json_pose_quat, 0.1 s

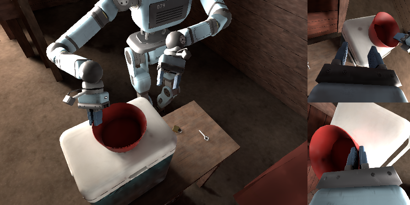R 607 -674 505, 56 -30 -77, -70 -67 -25, 8. L 633 -381 562, 60 -58 -55, -55 -80 25, 55. Camera 1025 -732 1089, -51 37 -78, 55 83 4
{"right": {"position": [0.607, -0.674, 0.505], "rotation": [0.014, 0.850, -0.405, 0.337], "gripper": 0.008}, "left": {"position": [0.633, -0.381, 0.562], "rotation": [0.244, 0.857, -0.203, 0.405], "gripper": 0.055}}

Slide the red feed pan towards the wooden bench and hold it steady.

{"right": {"position": [0.587, -0.639, 0.506], "rotation": [0.012, 0.850, -0.405, 0.337], "gripper": 0.000}}
